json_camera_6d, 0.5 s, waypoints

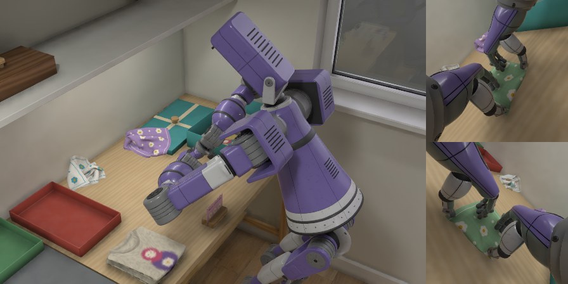R -102 138 2075, -2 83 55, -99 -9 9, 48, tips 15 15 124, 21 78 125, 4 78 125, -13 78 122. L -128 186 2003, -1 82 58, 54 49 -69, 48, tips 15 -15 124, 21 -78 125, 4 -79 126, -13 -79 121. Base. Camera 1281, 0 -83 -55
{"right": {"position": [-0.102, 0.138, 2.075], "rotation": [-0.123, 0.548, -0.827, -0.992, -0.086, 0.090], "gripper": 0.048, "thumb": [0.015, 0.015, 0.124], "index": [0.021, 0.078, 0.125], "middle": [0.004, 0.078, 0.125], "ring": [-0.013, 0.078, 0.122]}, "left": {"position": [-0.128, 0.186, 2.003], "rotation": [0.844, -0.303, 0.443, 0.536, 0.489, -0.687], "gripper": 0.048, "thumb": [0.015, -0.015, 0.124], "index": [0.021, -0.078, 0.125], "middle": [0.004, -0.079, 0.126], "ring": [-0.013, -0.079, 0.121]}, "base": [0.000, 0.000, 0.000]}

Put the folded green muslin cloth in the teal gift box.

{"right": {"position": [-0.102, 0.140, 2.076], "rotation": [-0.123, 0.548, -0.827, -0.992, -0.086, 0.090], "gripper": 0.039, "thumb": [0.015, 0.020, 0.124], "index": [0.021, 0.073, 0.125], "middle": [0.004, 0.073, 0.125], "ring": [-0.013, 0.072, 0.122]}, "left": {"position": [-0.128, 0.189, 2.003], "rotation": [0.844, -0.304, 0.443, 0.537, 0.489, -0.688], "gripper": 0.038, "thumb": [0.015, -0.021, 0.124], "index": [0.021, -0.073, 0.125], "middle": [0.004, -0.074, 0.125], "ring": [-0.013, -0.074, 0.121]}, "base": [0.000, 0.000, 0.000]}
